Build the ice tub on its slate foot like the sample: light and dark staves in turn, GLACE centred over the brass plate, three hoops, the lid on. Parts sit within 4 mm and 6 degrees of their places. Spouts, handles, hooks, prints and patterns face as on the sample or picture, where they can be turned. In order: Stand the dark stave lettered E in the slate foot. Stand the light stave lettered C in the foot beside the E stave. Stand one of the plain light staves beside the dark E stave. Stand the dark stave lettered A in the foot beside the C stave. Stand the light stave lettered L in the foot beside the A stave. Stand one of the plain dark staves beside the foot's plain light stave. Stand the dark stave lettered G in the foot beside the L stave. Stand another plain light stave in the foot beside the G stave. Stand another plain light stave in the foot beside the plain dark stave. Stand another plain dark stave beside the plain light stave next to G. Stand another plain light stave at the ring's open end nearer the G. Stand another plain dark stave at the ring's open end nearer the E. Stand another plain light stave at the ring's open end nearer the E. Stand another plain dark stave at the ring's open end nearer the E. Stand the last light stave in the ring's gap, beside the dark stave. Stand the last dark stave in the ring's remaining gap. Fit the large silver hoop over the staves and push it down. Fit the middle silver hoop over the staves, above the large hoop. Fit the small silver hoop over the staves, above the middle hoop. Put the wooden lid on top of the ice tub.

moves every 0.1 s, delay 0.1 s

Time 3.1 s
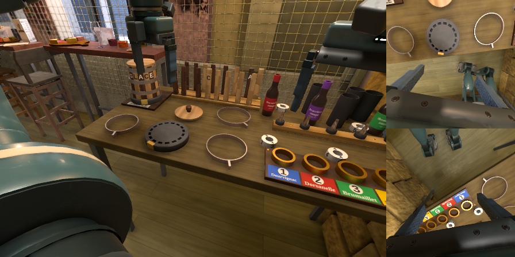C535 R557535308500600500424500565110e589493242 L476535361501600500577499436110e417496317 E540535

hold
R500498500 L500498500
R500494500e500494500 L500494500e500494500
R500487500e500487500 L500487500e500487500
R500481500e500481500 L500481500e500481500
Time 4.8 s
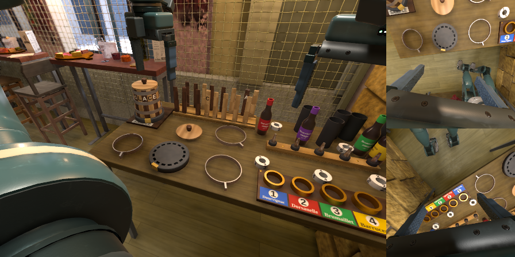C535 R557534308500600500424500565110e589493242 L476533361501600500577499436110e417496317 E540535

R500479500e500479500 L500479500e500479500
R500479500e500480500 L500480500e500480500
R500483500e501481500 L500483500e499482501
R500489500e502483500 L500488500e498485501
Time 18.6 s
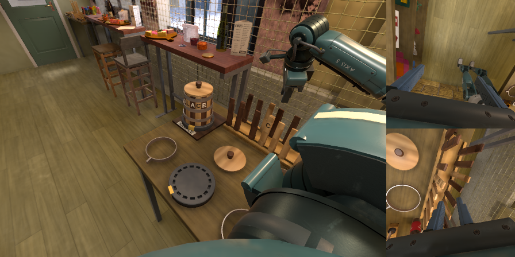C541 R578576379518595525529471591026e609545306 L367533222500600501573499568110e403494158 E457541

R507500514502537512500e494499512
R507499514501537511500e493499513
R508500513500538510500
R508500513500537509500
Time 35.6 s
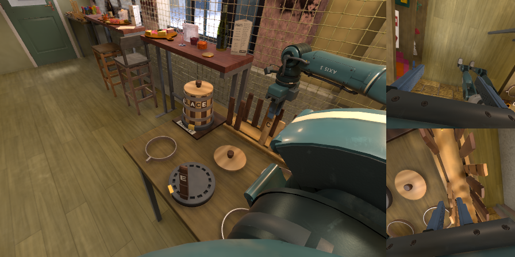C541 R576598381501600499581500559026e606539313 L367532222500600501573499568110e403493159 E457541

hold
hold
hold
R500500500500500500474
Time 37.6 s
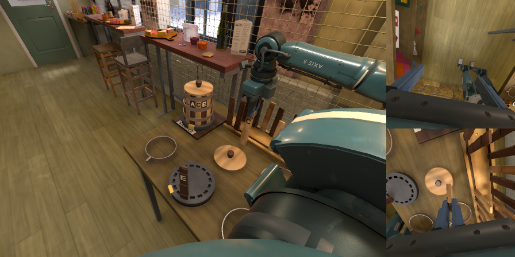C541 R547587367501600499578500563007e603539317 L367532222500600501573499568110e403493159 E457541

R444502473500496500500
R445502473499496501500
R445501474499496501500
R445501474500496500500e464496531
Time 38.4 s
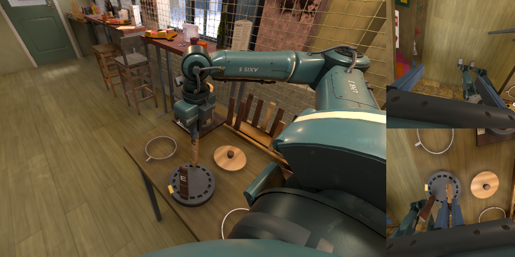C541 R500589343501600500570500571007e577536341 L367532222500600501573499568110e403493159 E457541

R473509462
R488510466499499501500
R496509473
R500507481
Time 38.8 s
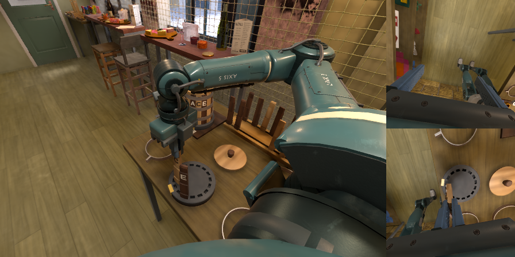C541 R490591328501600499569500573007e563535347 L367531222500600501573499568110e404493159 E457541

R501504490
hold
R500500500
hold
R500500500e499495501 Le498496498
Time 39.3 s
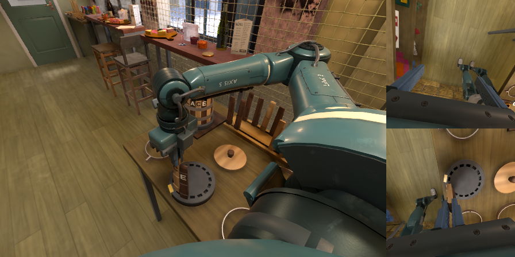C541 R490593324501600499569501573007e561535348 L367531222500600501573499568110e404493159 E457541

R500502500
R501505500
R501507499
R500506500
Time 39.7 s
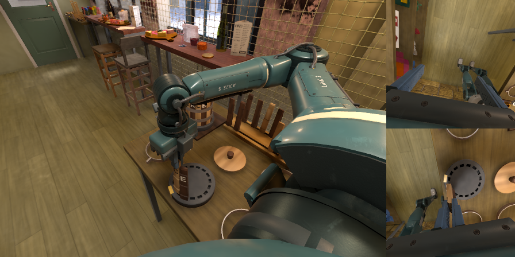C541 R490596324501600499569500573007e561537348 L367533222500600501573499568110e403494159 E457541

R500506500
R500506500
R500505500
hold
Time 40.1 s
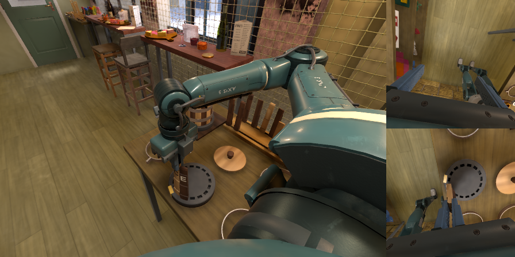C541 R490598324500600499569501573007e561537348 L367533222500600501573499568110e403494159 E457541

hold
hold
R500506500
R500510500
R500509500
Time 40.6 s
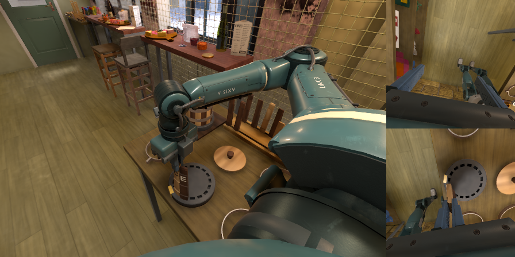C541 R490599324501600499569500573007e561538348 L367533222500600501573499568110e403494159 E457541

R500505500500500499519
R500502500
R500498501
R500496500
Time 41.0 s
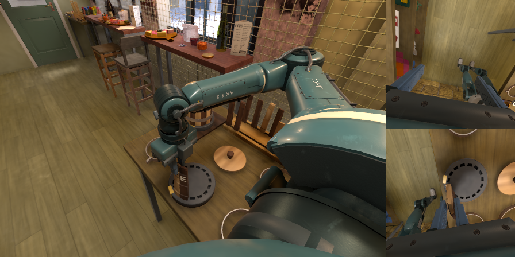C541 R490601324502600499569500573021e560539348 L367533222500600501573499568110e403494158 E457541

hold
hold
hold
R500487500
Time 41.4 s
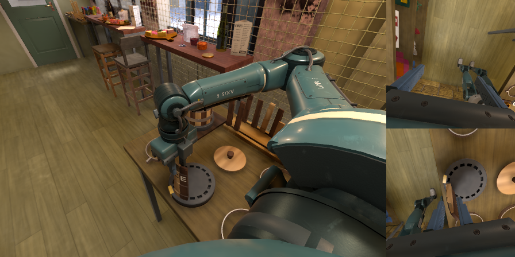C541 R490600324501600499569500573026e560538348 L367533222500600501573499568110e403494159 E457541

R504474500500502500500
R521468503500511500500
R540470506500522500500
R552480508500531500500
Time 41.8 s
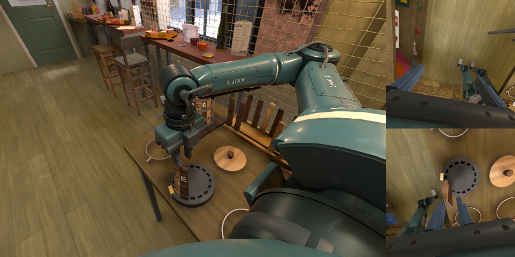C541 R496590325501600499576500565026e566536346 L367533222500600501573499568110e403494159 E457541

R555491508500538500500
R552498507500540499500
R549500507500540499500
R548501507500541499500
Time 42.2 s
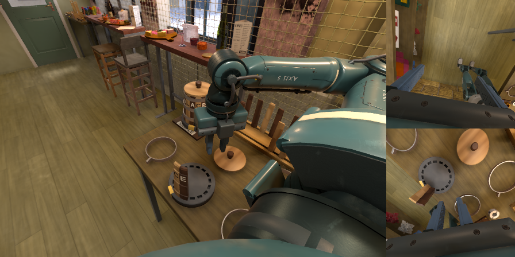C541 R518586328500600499599500515026e590537332 L367533222500600501573499568110e403494159 E457541

R545501507500540499500e536512453
R543501506501540499500e530513454
R543501506501540500500e524511452
R542501506500539500500e520508454
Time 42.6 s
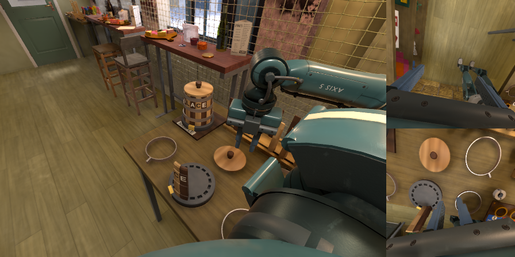C541 R537586331500600499590500456026e607542311 L367533222500600501573499568110e403494159 E457541

R542501506500541500500e515499456
R541501506500541499500e513495459
R541500506500539499500
R542500506500539500500
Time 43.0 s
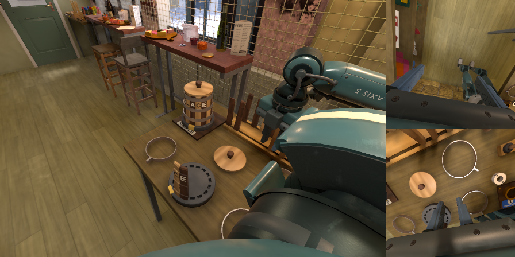C541 R555586333500600499549499413026e614542292 L367532222500600501573499568110e403493159 E457541

R544500506500540500500e504500466
R544501506500540500500e502500470
R545501507500540500500e501501474
R548501507500540499500e500501479
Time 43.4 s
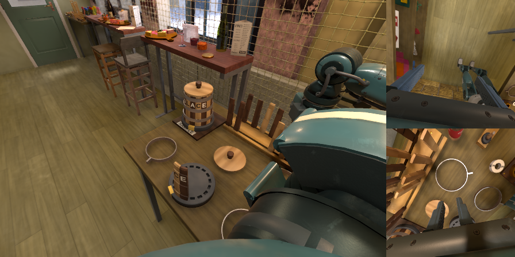C541 R574587336499600499491499400026e616543277 L367533222500600501573499568110e403494159 E457541

R551502507500540499500e500500481
R554507508500539500500e499501486
R556513508500536500500e499503490
R544522506500523500500
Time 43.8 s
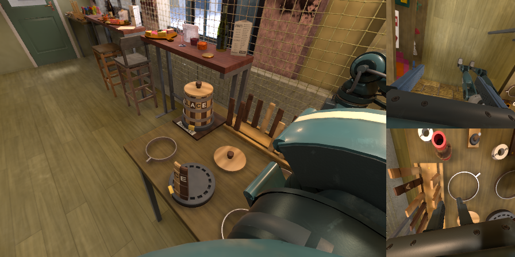C541 R597589339499600499437499422026e616543269 L367533222500600501573499568110e403494159 E457541

R530529504500511499500
R514528503
R504523502
R500513501
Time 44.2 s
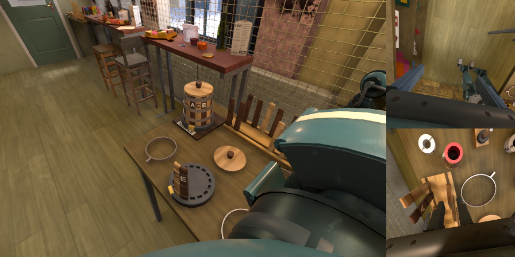C541 R608600341500600499425499434026e616545267 L367533222500600501573499568110e403494159 E457541

hold
hold
hold
R500500500500500500474
hold
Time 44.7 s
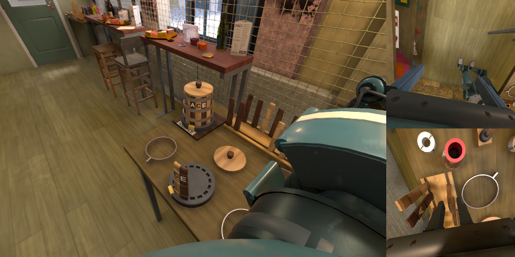C541 R608602341500600499426499433026e616545267 L367533222500600501573499568110e403494159 E457541

hold
hold
hold
hold
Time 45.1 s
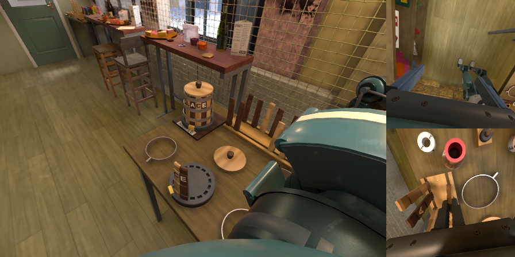C541 R608602341500600499426499433007e616545267 L367533222500600501573499568110e403494159 E457541

R500498500
R500490500e500501499
R498479499500499500500e500499500
R492469493501494500500
